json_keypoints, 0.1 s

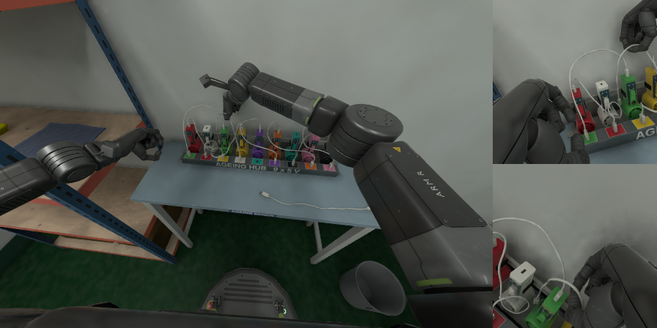R 644 119 212, 1 25 -97, 98 19 6, 0, tips 17 40 108, 19 50 108, 6 43 74, -10 40 66, -22 39 60. L 468 306 199, 36 -43 -83, -93 -4 -38, 7, tips 18 -31 107, 18 -63 108, 7 -44 74, -10 -40 66, -21 -39 60. Base. Camera 92 7 580, 65 3 -76, 5 -100 0
{"right": {"points": [643.3, 88.2, 327.7, 634.5, 116.9, 211.1, 654.1, 120.7, 212.3], "thumb": [16.8, 39.7, 107.8], "index": [19.2, 50.5, 108.5], "middle": [6.3, 43.1, 74.5], "ring": [-9.7, 40.5, 66.0], "little": [-21.6, 38.7, 59.7]}, "left": {"points": [425.3, 356.8, 299.0, 455.3, 305.2, 194.0, 480.6, 306.3, 204.3], "thumb": [17.6, -30.7, 106.5], "index": [18.2, -62.6, 107.8], "middle": [6.6, -43.5, 74.1], "ring": [-9.9, -40.0, 65.8], "little": [-21.3, -39.1, 59.7]}, "base": [0.0, 0.0, 0.000]}

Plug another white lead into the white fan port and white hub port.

{"right": {"points": [639.5, 95.5, 349.6, 633.4, 126.2, 233.4, 653.0, 130.0, 235.0], "thumb": [17.2, 45.4, 106.3], "index": [19.6, 47.9, 107.1], "middle": [6.2, 43.2, 74.7], "ring": [-9.7, 40.5, 65.8], "little": [-21.4, 38.8, 60.3]}, "left": {"points": [425.2, 356.8, 299.1, 455.1, 305.1, 194.0, 480.6, 306.2, 204.5], "thumb": [17.7, -30.5, 106.6], "index": [18.2, -62.9, 108.0], "middle": [6.5, -43.6, 73.4], "ring": [-9.9, -40.1, 65.6], "little": [-21.2, -39.3, 59.5]}}
